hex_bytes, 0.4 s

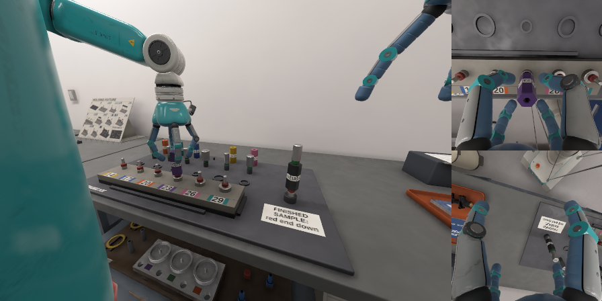R 231 -13 160, 0 100 0, -64 0 77, 126, tips 0 -73 123, 72 0 123, 0 72 123, -72 0 123. L -125 124 357, 0 100 -1, 90 1 43, 49, tips 0 31 123, 31 0 123, 0 -31 123, -31 0 123. Base. Head 50 18. Camera 1081, 0 30 95, 100 0 0

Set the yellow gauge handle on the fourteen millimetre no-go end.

8008008008008008000008008008008008008008008008008008008008A29615F27FD80281B95F800800800800800800800800800800800800800800800800800
